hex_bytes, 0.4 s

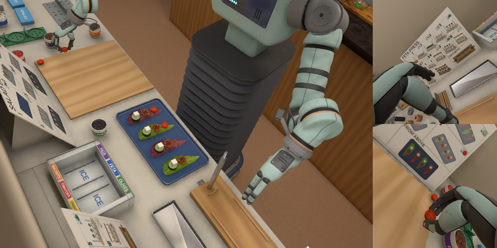R -326 839 1011, -1 100 0, -87 -1 -49, 18, tips 13 25 104, 18 56 105, 4 56 105. L 282 622 362, 0 100 0, 69 0 73, 81, tips 13 10 103, 18 -89 104, 3 -90 105. Base. Camera 908, 13 76 64, 98 -17 0

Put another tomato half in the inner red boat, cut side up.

C9A6076F17FC801536F56800800800800800800800800800800800800800800800000800800800800800800800800800800800800
